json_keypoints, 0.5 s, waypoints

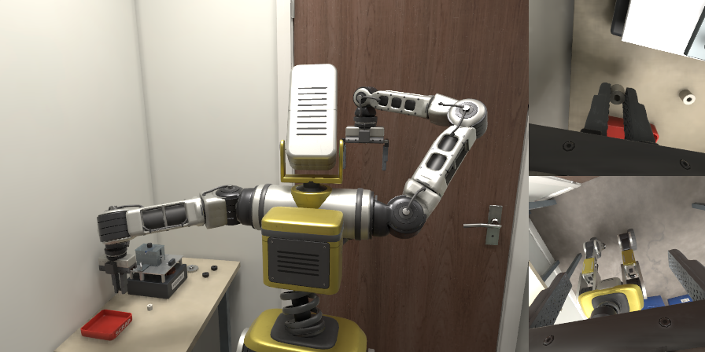R 322 -114 465, 0 0 -100, 0 -100 0, 110. L 88 652 60, 0 0 -100, 5 -100 0, 16. Base. Camera -868 -159 707, 93 29 -23, 29 -96 -2
{"right": {"points": [322.2, -113.9, 584.7, 322.1, -48.7, 464.8, 322.0, -178.7, 464.6]}, "left": {"points": [88.6, 652.7, 180.1, 89.4, 634.6, 60.2, 87.5, 670.3, 60.1]}, "base": [0.0, 0.0, 0.000]}

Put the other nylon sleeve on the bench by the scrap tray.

{"right": {"points": [322.1, -113.7, 585.4, 322.0, -48.5, 465.5, 321.9, -178.5, 465.3]}, "left": {"points": [78.2, 654.1, 137.6, 79.0, 644.2, 17.6, 77.9, 664.2, 17.6]}}
